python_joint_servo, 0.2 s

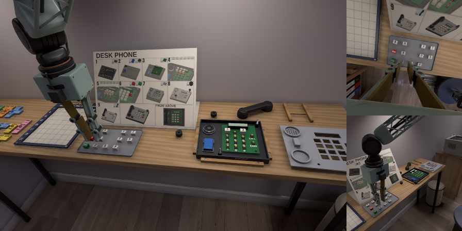R joints 31 64 59 -1 58 59, 900 -525 78, -2 0 -100, -100 -1 2, 26. Torso joints 158. Camera 480 -83 520, 21 -77 -61, -98 -18 -11
arm.servo_j([0.541, 1.112, 1.031, -0.009, 1.018, 1.021])
arm.gripper.move(0.026)
torso.move(0.158)

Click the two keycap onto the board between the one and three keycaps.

arm.servo_j([0.539, 1.126, 1.036, 0.003, 0.976, 1.013])
